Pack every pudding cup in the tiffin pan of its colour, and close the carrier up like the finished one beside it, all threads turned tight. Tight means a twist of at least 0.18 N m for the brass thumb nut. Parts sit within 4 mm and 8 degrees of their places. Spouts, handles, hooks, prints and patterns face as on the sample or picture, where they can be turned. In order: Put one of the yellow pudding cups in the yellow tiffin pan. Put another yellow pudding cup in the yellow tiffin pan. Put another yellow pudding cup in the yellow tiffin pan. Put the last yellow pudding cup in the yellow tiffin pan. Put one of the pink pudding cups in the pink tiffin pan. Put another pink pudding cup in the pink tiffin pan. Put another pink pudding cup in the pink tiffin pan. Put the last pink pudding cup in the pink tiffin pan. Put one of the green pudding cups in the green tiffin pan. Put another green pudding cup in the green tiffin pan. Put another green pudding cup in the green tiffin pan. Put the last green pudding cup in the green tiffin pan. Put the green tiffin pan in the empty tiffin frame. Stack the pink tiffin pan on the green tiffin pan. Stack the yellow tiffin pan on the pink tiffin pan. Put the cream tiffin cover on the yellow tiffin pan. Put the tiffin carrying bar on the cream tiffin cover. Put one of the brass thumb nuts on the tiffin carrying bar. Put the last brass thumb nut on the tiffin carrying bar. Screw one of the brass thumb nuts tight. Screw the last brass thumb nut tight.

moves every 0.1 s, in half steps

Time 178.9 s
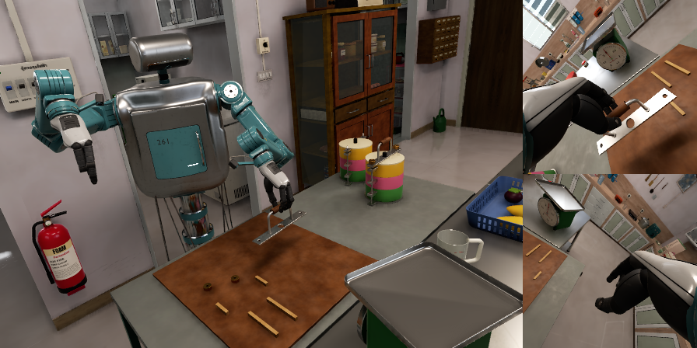C523 R399565427500600500552500414024t515520624i515574626m506544574e343553492 L501626483500600500427500568013t515467624i524439625m507439625e506612563

L592464594e562484586
L592464594501496498500e557478590
L592464594
L590464593502496501500
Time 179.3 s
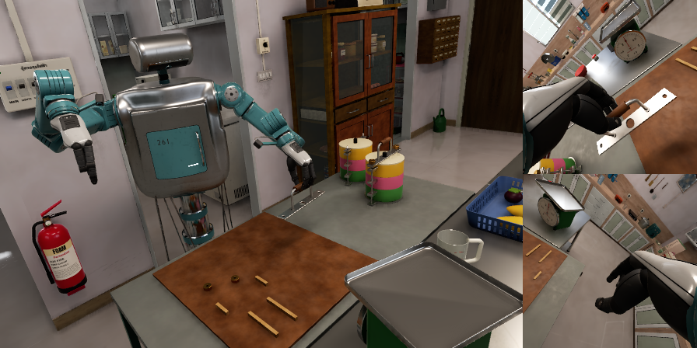C523 R399565427500600500552500414024t515520624i515574626m506544574e343553492 L520619503500600499425501566013t515467624i524439625m507439625e518608583

L590464593502496501500
L590464593
L588464596501496498500
L584468599
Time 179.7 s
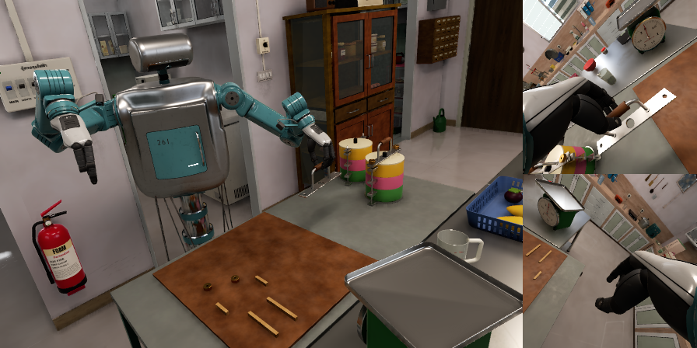C523 R399565427500600500552500414024t515520624i515574626m506544574e343553492 L539611523499600500424500565013t515467624i524439625m507439625e521604601

L580474606
L574482612500496500500
L568488615e475500564
L561492618503496499500e474498566
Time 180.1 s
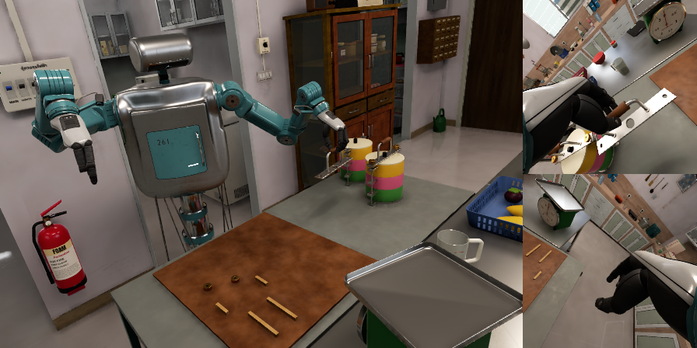C523 R399565427500600500552500414024t515520624i515574626m506544574e343553493 L557606548499600499423500564013t515467624i524439625m507439625e517605614

L559494623503496499500e471502555
L553500625502496501500e471506543
L554500623500496500500
L554500623501496498500
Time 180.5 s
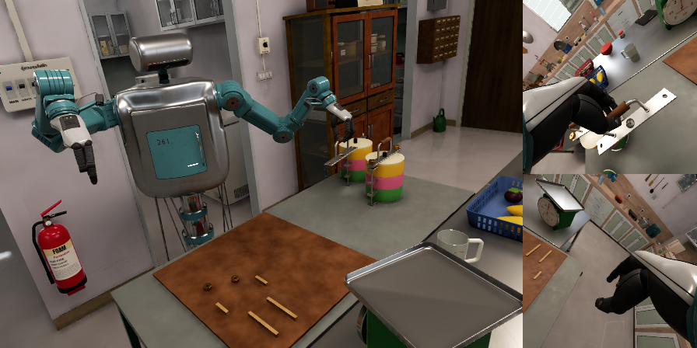C523 R399565427500600500552500414024t515520624i515574626m506544574e343553493 L567606571499600500422500562013t515467624i524439625m507439625e511606624

L551500624501496498500
L551500624502496501500
L552500622502496501500
L554500623501496498500
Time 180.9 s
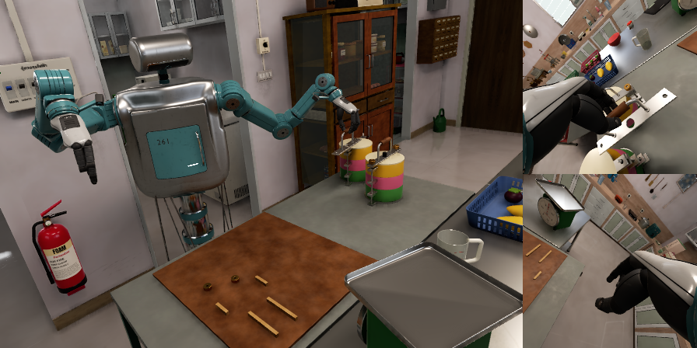C523 R399565427500600500552500414024t515520624i515574626m506544574e343553493 L578606597499600499420500560013t515467624i524439625m507439625e509602630

L552500622501496498500
L552500622
L552500622503496499500
L549504611
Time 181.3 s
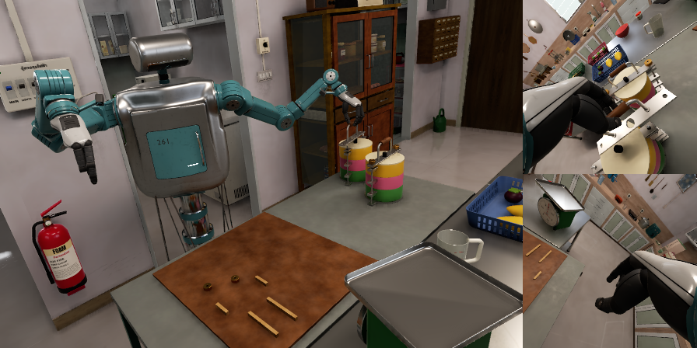C523 R399565427500600500552500414024t515520624i515574626m506544574e343553493 L591606627500600499419500558013t515467624i524439625m507439625e513593635

L540510595
L527522562502498501500
L514530529
L505522507
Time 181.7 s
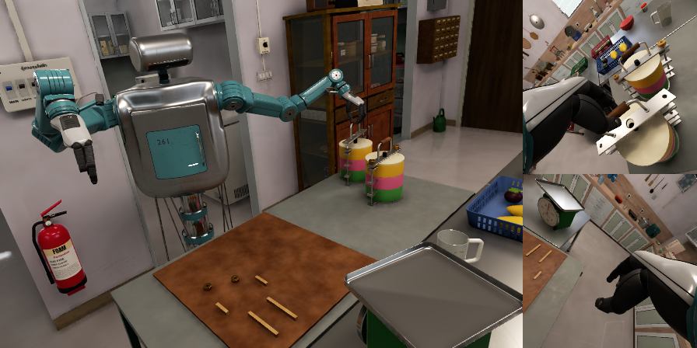C523 R399565427500600500552500414024t515520624i515574626m506544574e343553493 L597610641499600499418500558013t515467624i524439625m507439625e516585637

hold
L500500500501498498500
hold
hold
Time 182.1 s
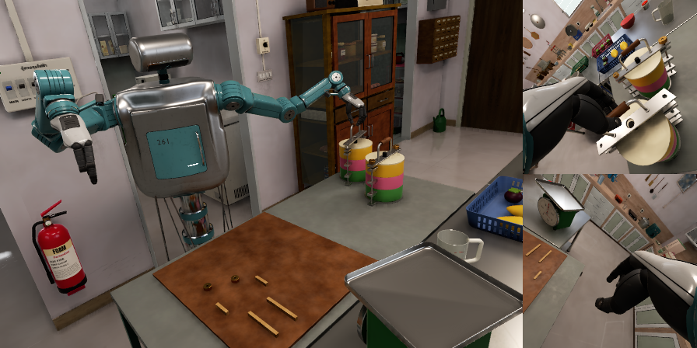C523 R399565427500600500552500414024t515520624i515574626m506544574e343553493 L597611641500600500418500557013t515467624i524439625m507439625e516586637

hold
L498502499503502499500
L498504499
L500506500
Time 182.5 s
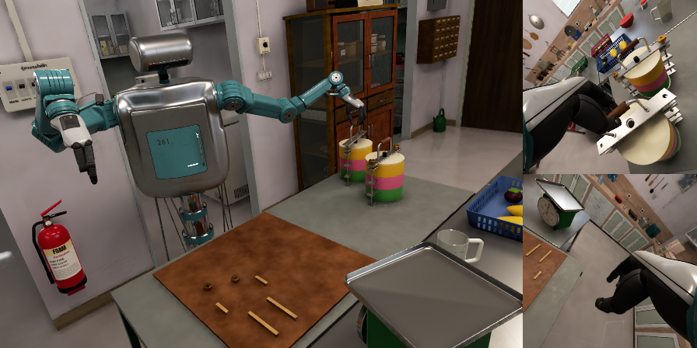C523 R399565427500600500552500414024t515520624i515574626m506544574e343553493 L597612641500600501418500557013t515467624i524439625m507439625e515587637

L500508500
L500510500
L500510500
L500510500
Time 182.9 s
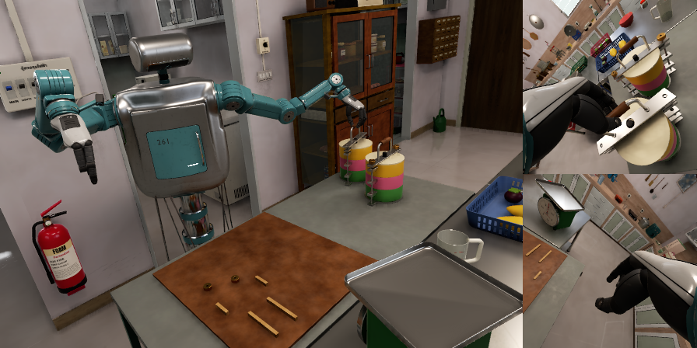C523 R399565427500600500552500414024t515520624i515574626m506544574e343553493 L597614641501600501418500557013t515467624i524439625m507439625e515588637

L498510499
L498510499
L500508500
L500508500
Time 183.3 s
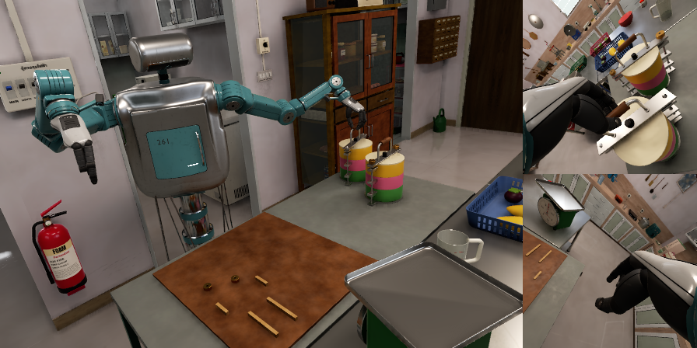C523 R399565427500600500552500414024t515520624i515574626m506544574e343553493 L597616641500600501418500557013t515467624i524439625m507439625e515589637

L500508500
hold
hold
L500500500
hold
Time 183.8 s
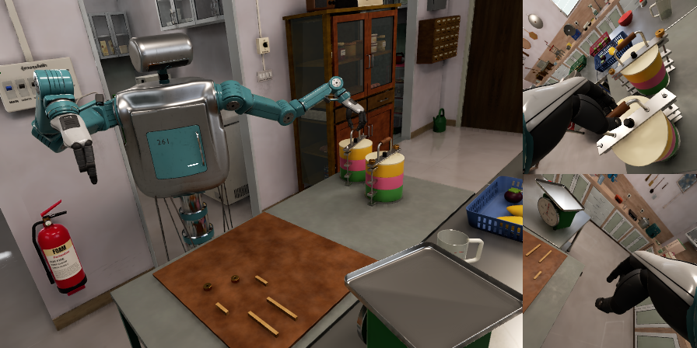C523 R399565427500600500552500414024t515520624i515574626m506544574e343553493 L597617641501600501418500557013t515467624i524439625m507439625e515589636

Lt501490497i499505498m499505498
L500498500t500497499i500502499m500502499
L500496500t500501500i500499500m500499500
L499494502t500501500i500499500m500498500
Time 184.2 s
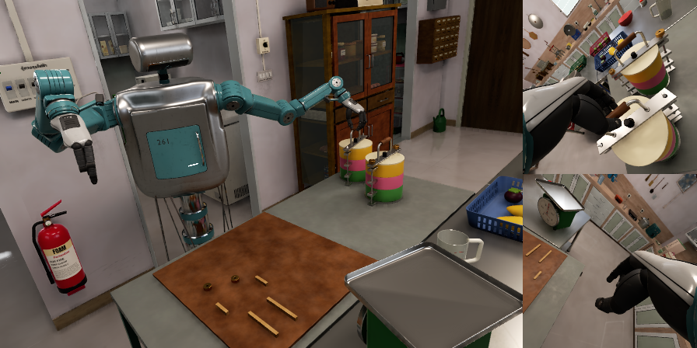C523 R399565427500600500552500414024t515520624i515574626m506544574e343553493 L597617641500600501418500557016t515469624i524438625m507438625e515589636

L500490500t500501500i500498500m500498500
L500472500t500502500i500497500m500498500
L496456495t500505500i500494500m500494500
L475464467t500510500i500489500m500489500
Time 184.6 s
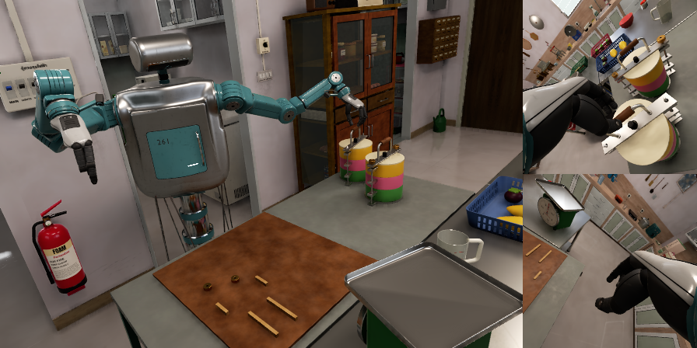C523 R399565427500600500552500414024t515520624i515574626m506544574e343553492 L596610640501600501418500557024t515472624i524434625m506434625e515587637

L452484435500502500500t500511500i500490500m500489500
L432508413500506500500t500508500i500493500
L425524402
L422532398499506502500
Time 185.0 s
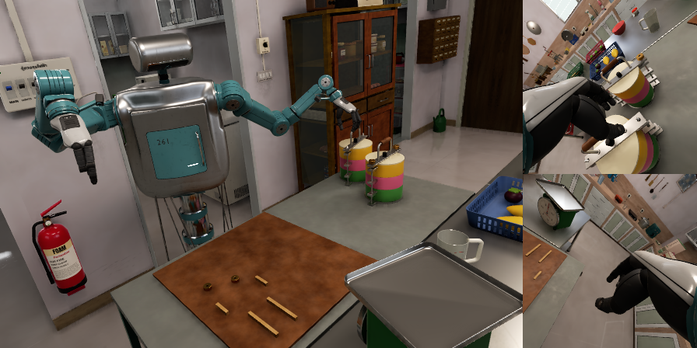C523 R399565427500600500552500414024t515520624i515574626m506544574e343553493 L582612622501600502420500560042t515482624i524425625m507425625e506601635

L422534398499506502500
L422534398497506501500
L421534397496506502500
L421534397498506503500
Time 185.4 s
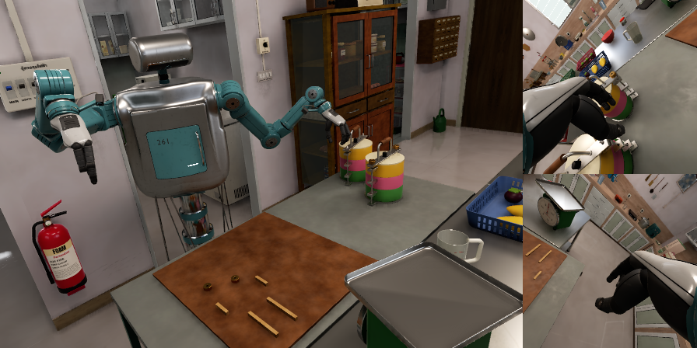C523 R399565427500600500552500414024t515520624i515574626m506544574e343553493 L566619601501600502422500563042t515482624i524425625m507424625e495613630

L422534395499506502500
L423534396497506501500
L422532398497506501500
L422532398499506502500e458534460
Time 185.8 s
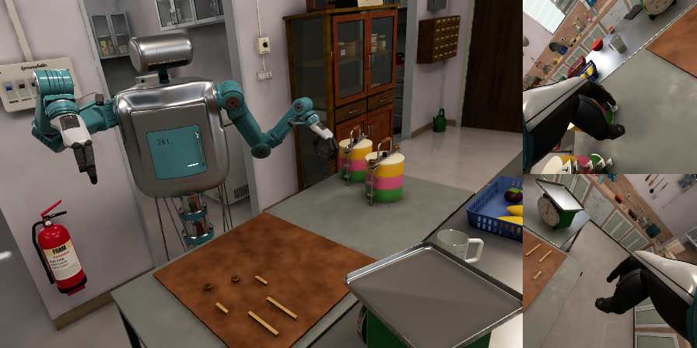C523 R399565427500600500552500414024t515520624i515574626m506544574e343553493 L549626579501600501425500566042t515482624i524425625m507424625e485621624

L424530399499506502500e466522476
L424530399499506502500e479502509
L423532401499506502500e486500508
L423532401499506502500e498502499
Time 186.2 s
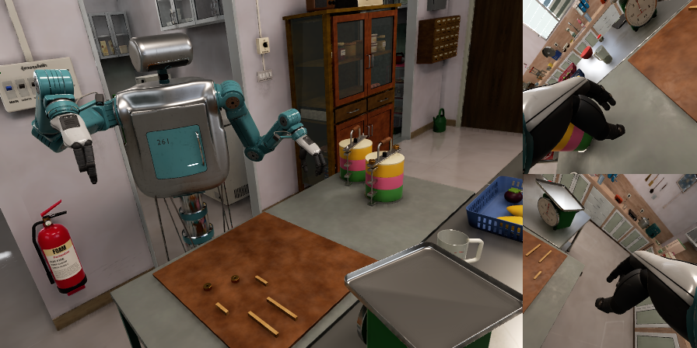C523 R399565427500600500552500414024t515520624i515574626m506544574e343553493 L533633557500600501427499569042t515482624i524425625m507424625e480624622

L424532399497506501500e502510480
L423532401497506501500
L421532400499506502500
L421530397500508500500e501516441
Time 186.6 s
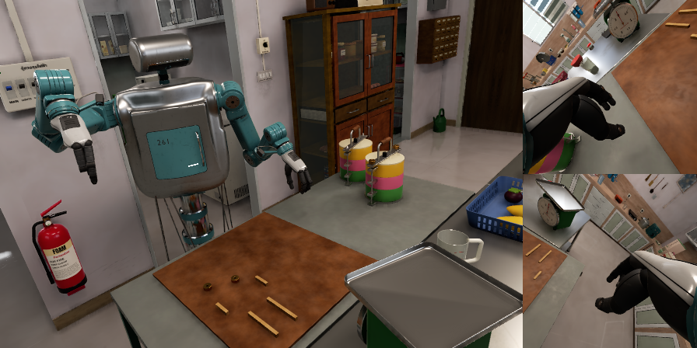C523 R399565427500600500552500414024t515520624i515574626m506544574e343553492 L519639539500600501430500571042t515482624i524425625m507424625e479628613

L422532398e507512444
L423532401499506502500e496514435
L421532400499506502500e501512429
L422532398499506502500e500508428
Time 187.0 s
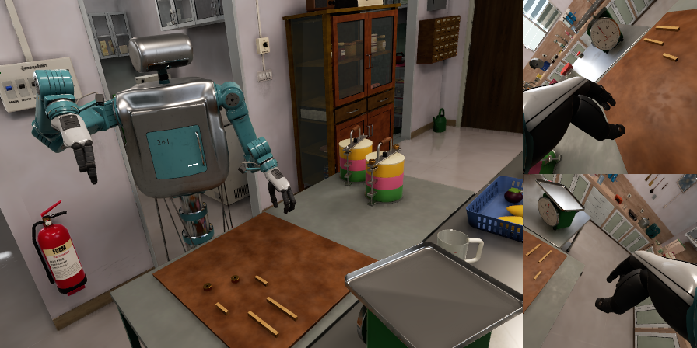C523 R399565427500600500552500414024t515520624i515574626m506544574e343553492 L500646514501600501433500574042t515482624i524425625m507424625e480630599

L424532399497506501500e504502424
L421530400497508501500e503498421
L423532401e501494418
L421532400499506502500e502486411
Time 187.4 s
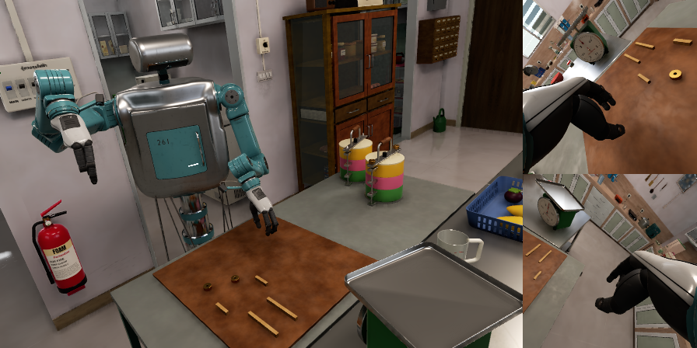C523 R399565427500600500552500414024t515520624i515574626m506544574e343553492 L484653493501600500436500577042t515482624i524425625m507424625e480630582

L421532400499506502500e509478408
L423532401499506502500e506470404
L425532402499506502500e504462401
L432530410499506502500e498458407
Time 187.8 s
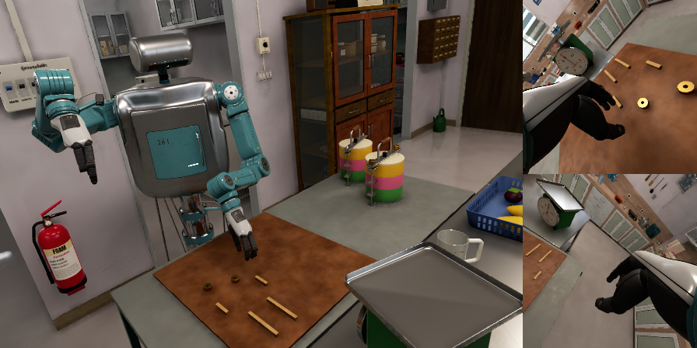C523 R399565427500600500552500414024t515520624i515574626m506544574e343553493 L468660472501600501439500579042t515482624i524425625m507424625e481624561

L441530425e480466426
L462532453
L481532477499502502500
L495522493
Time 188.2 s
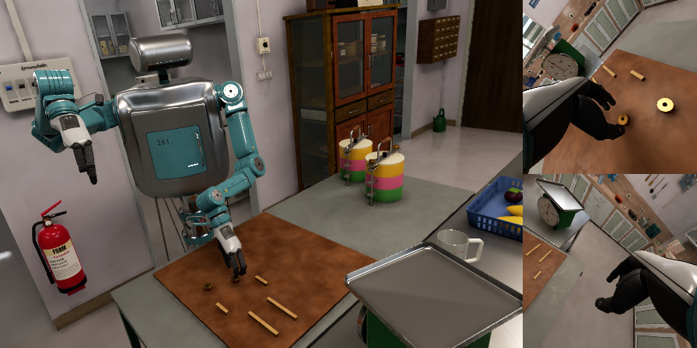C523 R399565427500600500552500414024t515520624i515574626m506544574e343553492 L461666463501600500440500580042t515482624i524425625m507424625e476619550

L498510499
hold
hold
hold
Rt500497501i500504501m500500505
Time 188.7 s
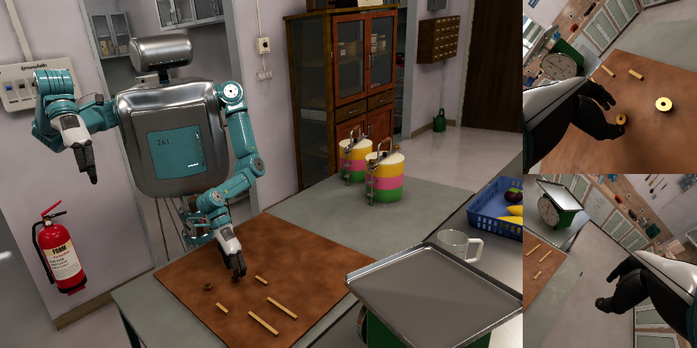C523 R399565427500600500552500414024t515520624i515574626m506544574e343553492 L461667463501600500441500581042t515482624i524425625m507424625e476619551

Rt500487502i502515501m499503521
Rt500476501i505524500m498525542
Rt501473498i506522499m499549545
Rt501481497i506516498m501557529
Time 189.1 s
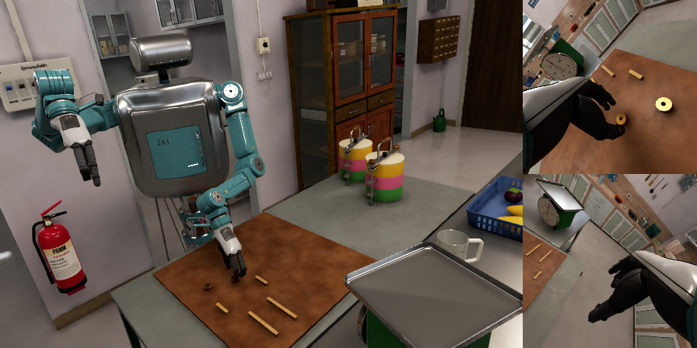C523 R399565427500600500552500414079t515494625i521600626m504576623e343553492 L461667463500600500441500581042t515482624i524425625m507424625e476619551

Ri504509498m502535509
Rt500496499m502520500
Rm501508499
R502504501t500502501i501497501m500498500 L500502500t500496500i500503500m500503500
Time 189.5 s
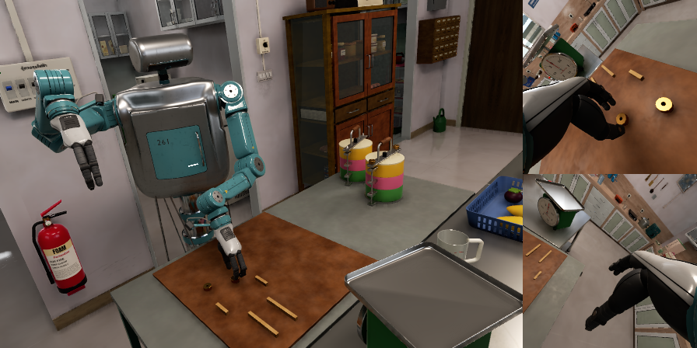C523 R399565427500600500552500414096t515488623i523604625m507605626e343553492 L461667463500600500441500581042t515482624i524425625m507425625e476619551

R505524503t500508501i500492500m500489499 L500516500t500494500i500505500m500505500
R510548506t500512501i500489500 L500530500t500494500i500505500m500505500
R515576511500498500500t500513501i500490500m500489500 L498534499t500495500i500505500m500505500
R519596515i500490499m500488500 L500528500t500495500i500505500m500505500
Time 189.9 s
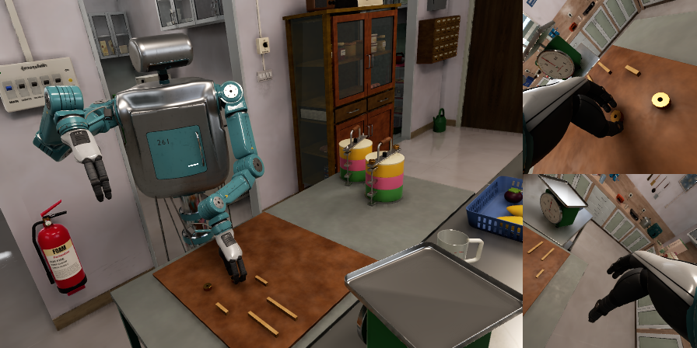C523 R401577429500600500552500415075t515502627i524592626m506591625e341560493 L461673463500600500441500581029t515475625i524431625m507431625e475619551

R525610517500498500500i500488500m500488500 L500518500499500502500t500496500i500505500m500505500
R527616518500498500500t500502498i500489500m500488500 L500508500t500496500i500505500m500505500
R526620519500496500500t500507499i500489500m500495500 Lt500495500i500505500m500505500
R526622519t500510499i500495500m500495500 Lt500495500i500505500m500506500
